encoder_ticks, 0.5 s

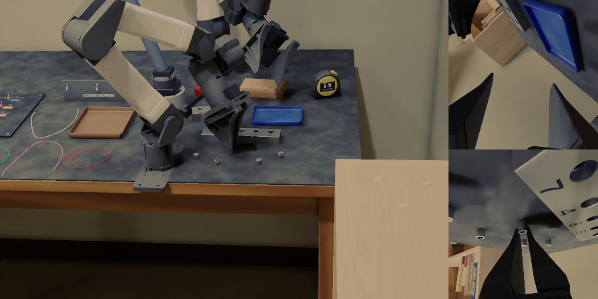R joints 46 -34 153 49 123 67, 206 -235 21, 51 -25 -82, 42 91 -1, 11. L joints 44 -14 161 -40 72 34, 258 3 89, 44 -86 -27, 61 51 -60, 75. Camera 492 -1675 788, -18 87 -47, 98 18 -5
2567,1657,3788,2606,3447,2806,11,2548,1886,3875,1598,2865,2430,75

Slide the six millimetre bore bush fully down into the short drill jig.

2600,1649,3721,2697,3455,2842,6,2548,1886,3875,1598,2865,2430,75
